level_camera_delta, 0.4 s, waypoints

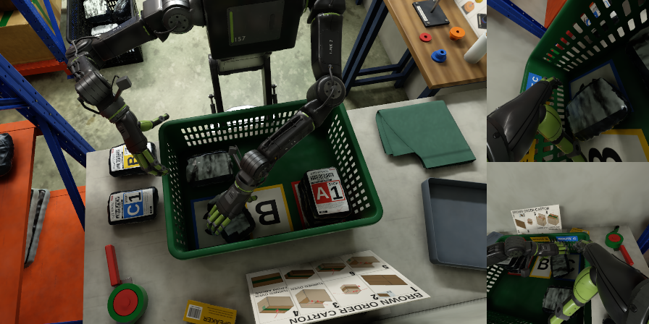R -206 755 391, 70 70 15, 5 16 -99, 96, tips 15 -31 112, 21 124 112, 4 125 113, -12 125 109, -29 119 90. L -37 975 258, 16 97 -20, 84 -3 54, 96, tips 15 35 108, 21 -128 109, 4 -129 110, -12 -129 106, -30 -124 85. Base. Camera 1087, -1 91 41, 100 1 0

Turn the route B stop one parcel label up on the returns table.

R500500500t500501500i500500500r500500500l500501500 L500533499499505500500t500500500i500499500m500499499r500500500l501500500 B500500500
